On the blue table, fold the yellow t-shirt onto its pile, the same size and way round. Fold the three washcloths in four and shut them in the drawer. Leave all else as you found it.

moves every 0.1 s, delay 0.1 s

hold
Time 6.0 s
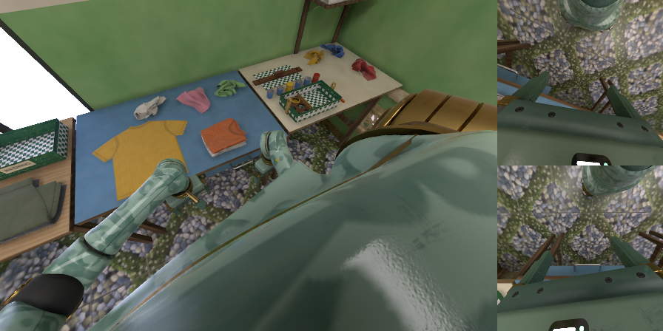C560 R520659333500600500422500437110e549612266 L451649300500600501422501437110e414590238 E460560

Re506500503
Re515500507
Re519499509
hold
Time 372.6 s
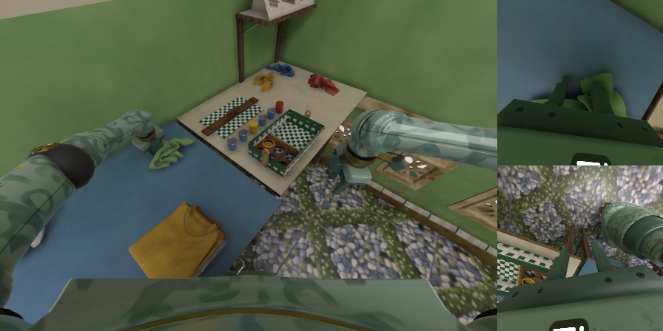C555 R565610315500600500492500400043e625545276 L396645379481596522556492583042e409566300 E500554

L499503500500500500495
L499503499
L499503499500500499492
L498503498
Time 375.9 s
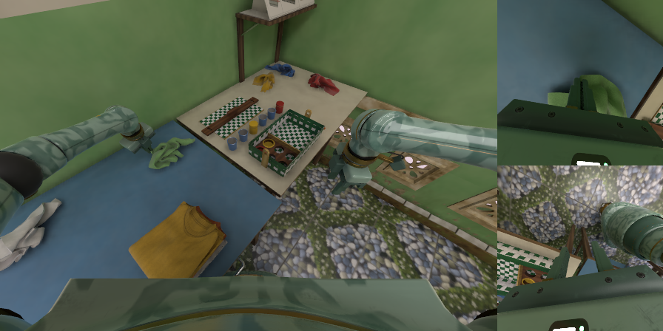C555 R565610315500600500492500400043e625545276 L394635371487596523550486585003e390561289 E500554

L498487472501496494500
L498493470501496494500
L498497469501495494500
L497499469501495494500
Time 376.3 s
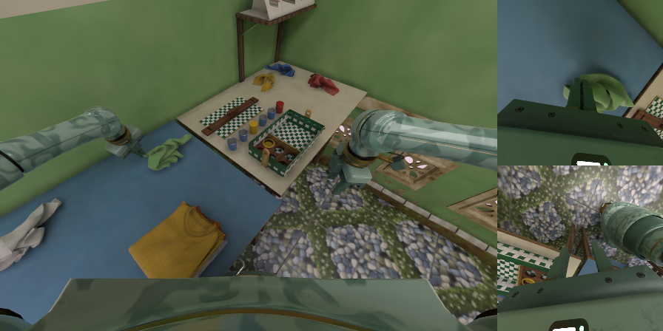C555 R565610315500600500492500400043e626545276 L393630359493597525543480588003e378557278 E500554

L497500469501496494500
L497500469500496495500
L496499469500496495500
L496499469501497495500
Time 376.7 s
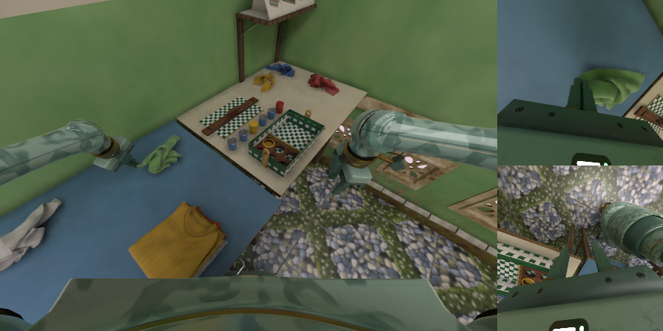C555 R565610315500600500492500400043e626545276 L392629346499596526535476590003e371554266 E500554

L496499469501497496500
L497500469500497497500
L497500470500497497500
L497500477500498497500
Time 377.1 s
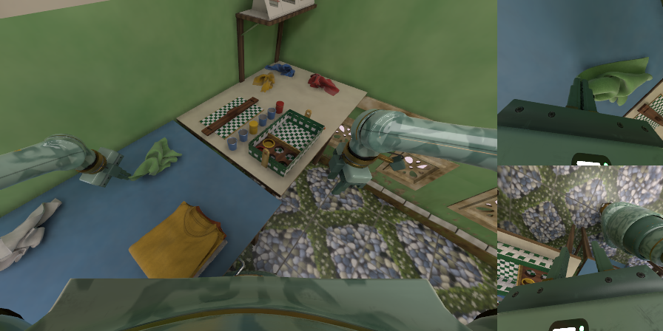C555 R565610315500600500492500400043e626545276 L390629332503596527530473592003e365549254 E500554

L498500486
L499500494
L500499498
hold
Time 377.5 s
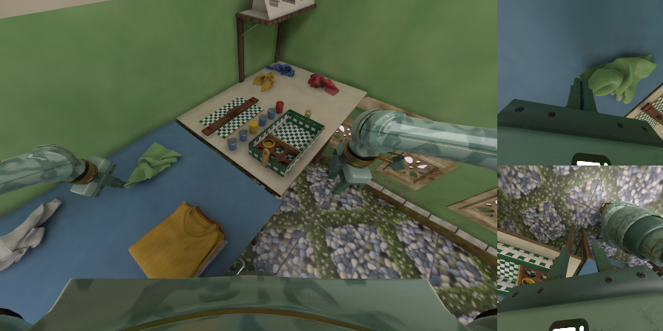C555 R565610315500600500492500400043e626545276 L389629325505596527528472592003e364546249 E500554

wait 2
L500500500
hold
L498500494
L495499487500499499500
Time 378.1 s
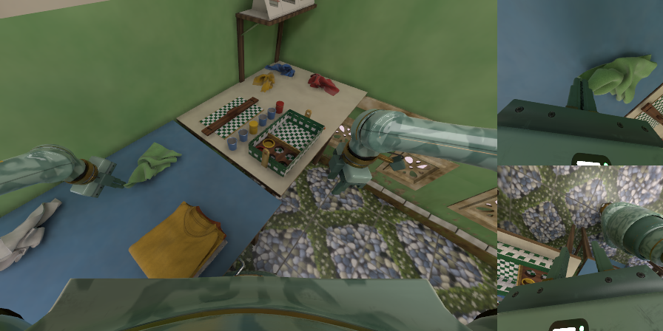C555 R565610315500600500492500400043e625545276 L389629325505596527528472592003e363546248 E500554

L491499478501499499500
L488499470501499499500
L488499465
L489499464500499499500
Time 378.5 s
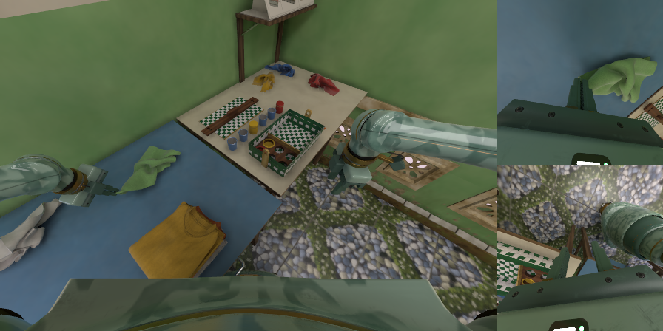C555 R565610315500600500492500400043e626545276 L385629316505596528526471592003e362540241 E500554

L489499464501498498500
L489500464e501481474
L489499464500498499500
L490499464500498499500
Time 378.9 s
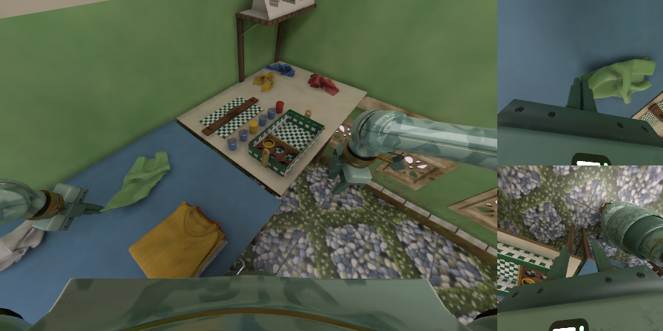C555 R565610315500600500492500400043e625545276 L380629301506595529525470592003e362531230 E500554

L491500463500498499500
L491500464500498499500
L491500463500498499500
L492500463501498499500
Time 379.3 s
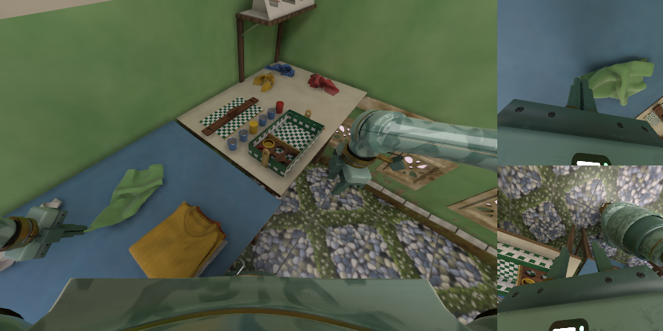C555 R565611315500600500492500400043e625545276 L376629285507595530521470593003e364523221 E500554

L492500463501498499500e508485482
L492501463500497499500e508487484
L493501464500497499500
L494501464501497499500
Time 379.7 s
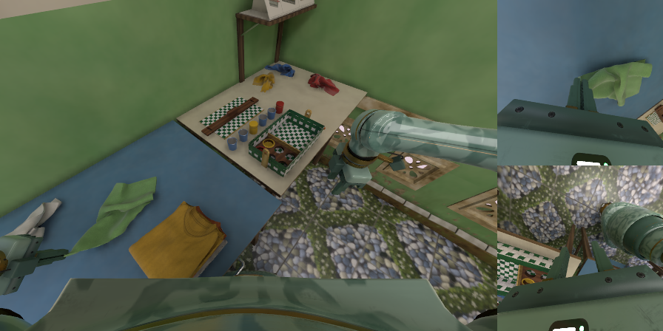C555 R565610315500600500492500400043e625545276 L372629269507595531518468593003e367516213 E500554

L494502463501497500500
L494502463
L495502463500497500500
L496503463500497499500
